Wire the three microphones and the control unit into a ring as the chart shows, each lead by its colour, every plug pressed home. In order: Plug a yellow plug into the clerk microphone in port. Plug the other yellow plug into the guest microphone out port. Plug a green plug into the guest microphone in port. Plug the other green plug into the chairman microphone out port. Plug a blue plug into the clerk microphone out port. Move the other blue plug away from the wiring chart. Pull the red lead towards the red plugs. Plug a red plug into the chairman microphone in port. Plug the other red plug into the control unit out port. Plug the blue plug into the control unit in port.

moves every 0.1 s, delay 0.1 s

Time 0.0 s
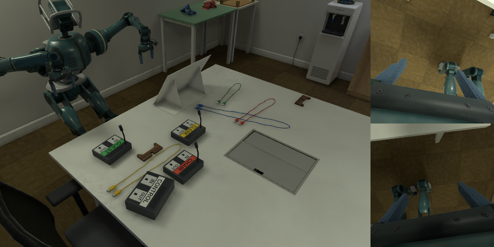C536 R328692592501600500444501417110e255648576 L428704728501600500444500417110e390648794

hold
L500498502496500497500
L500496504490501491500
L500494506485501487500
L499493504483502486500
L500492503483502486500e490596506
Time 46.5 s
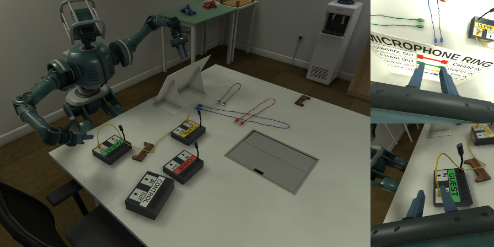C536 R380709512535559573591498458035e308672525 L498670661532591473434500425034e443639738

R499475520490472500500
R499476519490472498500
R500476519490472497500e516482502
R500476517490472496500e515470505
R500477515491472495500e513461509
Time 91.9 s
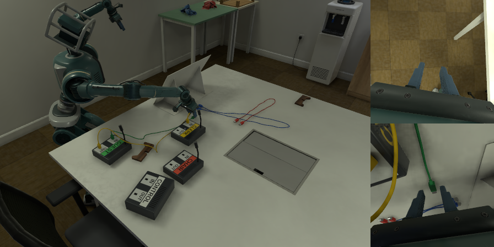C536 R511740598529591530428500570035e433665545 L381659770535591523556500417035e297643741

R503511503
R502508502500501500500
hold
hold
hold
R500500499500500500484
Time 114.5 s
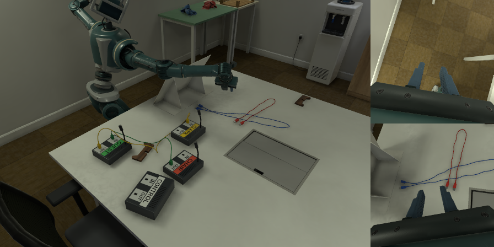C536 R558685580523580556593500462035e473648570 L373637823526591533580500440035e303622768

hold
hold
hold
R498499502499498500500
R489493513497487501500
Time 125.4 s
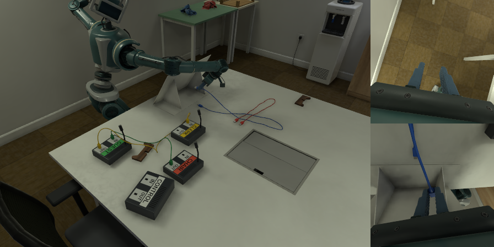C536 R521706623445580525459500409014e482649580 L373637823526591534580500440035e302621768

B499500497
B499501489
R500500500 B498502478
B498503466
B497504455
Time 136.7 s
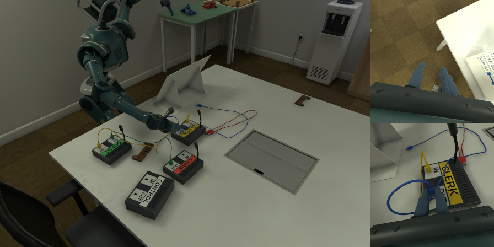C536 R488727553552559561576499436014e395664544 L475637788542591506514500401035e387621799

R498507500
R498508501
R498507501
hold
hold
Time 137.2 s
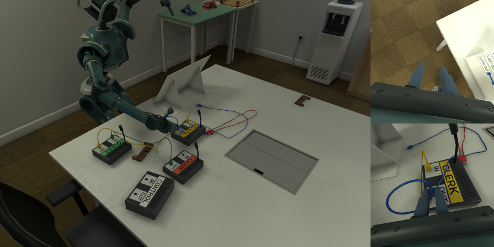C536 R487728553552559561576499436014e395664544 L475637788542591506514500401035e387621799

R499503503
R500500504
R501503504
R501507503
R500508502
hold
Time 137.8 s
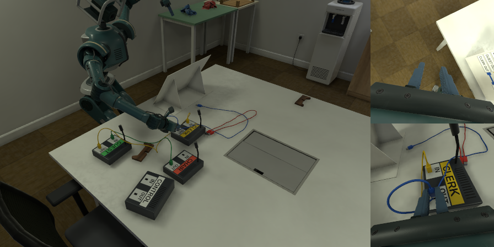C536 R488727553552560561577499436014e395664544 L475637788542591506514500401035e387621799

hold
R499502503
R499497503
R499492502
R500488501
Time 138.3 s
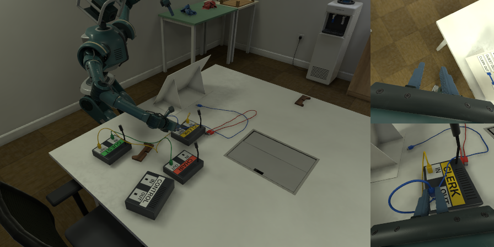C536 R488727554551560561577500436014e395663544 L475637788542591506514500401035e387621799

R500490500
hold
hold
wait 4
R501500500
hold
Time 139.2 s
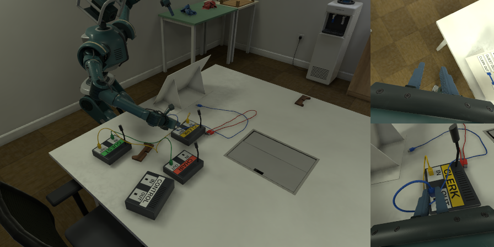C536 R488724554551560561577500436014e394662543 L475637788542591506514500401035e387621799

hold
hold
R498503494
R496506489
R496509489
R497509494
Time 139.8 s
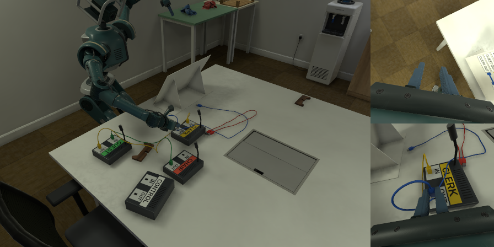C536 R487725552551560561577500436014e394663543 L475637788542591506514500401035e387621799

R500507500
R501505506
R503503510
R503501512
R503501513
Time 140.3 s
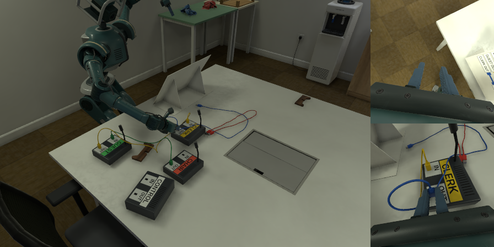C536 R488728553552560561577499436014e395664544 L475637788542591506514500401035e387621799

R503503513
R504503511e503496501
R503500508
R500499501
R498499492
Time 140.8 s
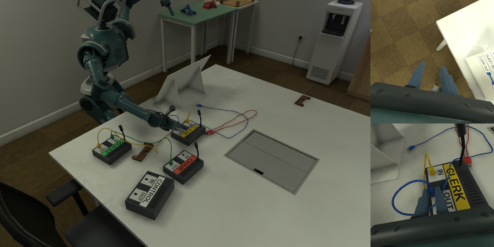C536 R489728558551560561577500436014e396663544 L475637788542591506514500401035e387621799

R496498487
R496498488
R498498492
hold
R500500500
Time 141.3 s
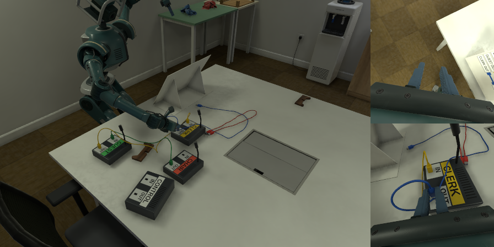C536 R488727553551560561577500436014e395663544 L475637788542591506514500401035e387621799

hold
R500498500
R499486500
R498474503
R491471515
R484477528
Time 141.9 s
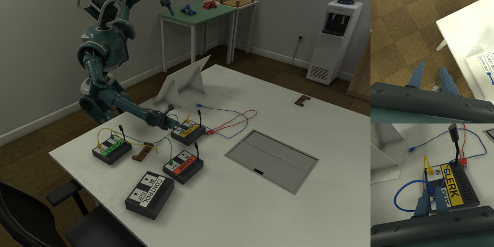C536 R487722554551560561577500436014e393660542 L475637788542591506514500401035e387621799

R478484537
R476488541
R475490543
R475491544500500501500
R474491544
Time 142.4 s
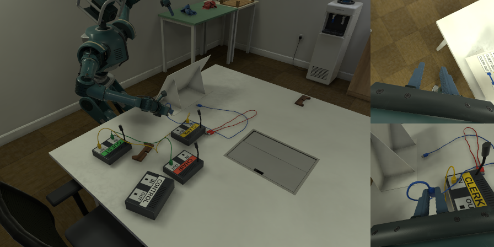C536 R477713572552560561576499436014e378654538 L475637788542591506514500401035e387621799

R475491544
R474491543
R477491540
R485494526
R494498510
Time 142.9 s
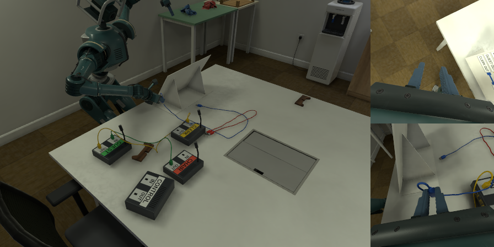C536 R464707595552560561576499435014e368653538 L475637788542591506514500401035e387621799

hold
hold
hold
R501510485
R503520469
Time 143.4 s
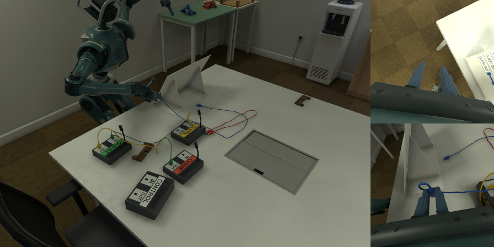C536 R463707597552560561577500436014e367653538 L475637788542591506514500401035e387621799

R503525461
R505523462
R509520463
R514516465500500500500
R519511469
